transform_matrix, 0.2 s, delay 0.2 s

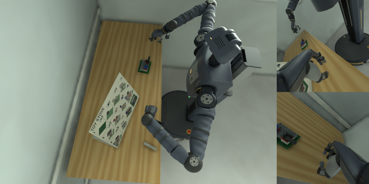R 391 -382 107, 0 -1 -100, 100 -8 0, 14, tips 17 27 107, 18 67 108, 7 44 74, -9 40 66, -21 39 60. L 347 259 81, 1 -1 -100, 22 98 -1, 29, tips 15 -24 124, 24 -68 125, 6 -68 125, -10 -41 66, -21 -39 59. Base. Camera 429 631 1186, 3 -43 -90, -99 -14 4
right matrix: 0.085 0.996 -0.004 0.391 0.996 -0.085 -0.005 -0.382 -0.006 -0.004 -1.000 0.107; gripper: 0.014; thumb: 0.017 0.027 0.107; index: 0.018 0.067 0.108; middle: 0.007 0.044 0.074; ring: -0.009 0.040 0.066; little: -0.021 0.039 0.060
left matrix: -0.976 0.217 0.008 0.347 0.217 0.976 -0.009 0.259 -0.010 -0.007 -1.000 0.081; gripper: 0.029; thumb: 0.015 -0.024 0.124; index: 0.024 -0.068 0.125; middle: 0.006 -0.068 0.125; ring: -0.010 -0.041 0.066; little: -0.021 -0.039 0.059
base: 0.000 0.000 0.000

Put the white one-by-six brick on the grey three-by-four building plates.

right matrix: 0.072 0.997 0.004 0.372 0.997 -0.072 -0.001 -0.438 -0.001 0.004 -1.000 0.102; thumb: 0.017 0.026 0.107; index: 0.019 0.067 0.108; ring: -0.010 0.040 0.065
left matrix: -0.965 0.264 0.004 0.339 0.264 0.965 0.001 0.361 -0.004 0.002 -1.000 0.070; gripper: 0.030; thumb: 0.015 -0.024 0.125; middle: 0.006 -0.069 0.125; ring: -0.010 -0.040 0.066; little: -0.021 -0.039 0.060
